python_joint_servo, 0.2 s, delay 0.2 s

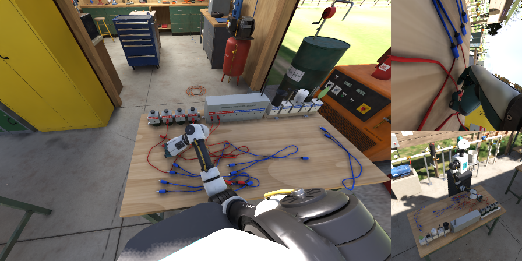R joints 16 -3 97 49 -91 -121, 504 -57 4, 61 31 -73, -45 89 0, 11, tips 18 29 107, 18 65 108, 6 44 73, -10 40 66, -21 39 59. Torso joints 395. Base. Head -22 48. Camera 70 -32 635, 61 -25 -75, -37 -93 0
arm.servo_j([0.283, -0.049, 1.685, 0.850, -1.593, -2.115])
arm.gripper.move(0.011)
arm.move_thumb(0.018, 0.029, 0.107)
arm.move_index(0.018, 0.065, 0.108)
arm.move_middle(0.006, 0.044, 0.073)
arm.move_ring(-0.010, 0.040, 0.066)
arm.move_little(-0.021, 0.039, 0.059)
torso.move(0.395)
base.move(0.000, 0.000, 0.000)
head.move(-0.383, 0.838)

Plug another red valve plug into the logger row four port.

arm.servo_j([0.265, -0.036, 1.819, 0.869, -1.667, -2.027])
arm.gripper.move(0.010)
arm.move_index(0.017, 0.064, 0.108)
arm.move_middle(0.006, 0.044, 0.074)
arm.move_ring(-0.010, 0.040, 0.065)
arm.move_little(-0.021, 0.039, 0.060)
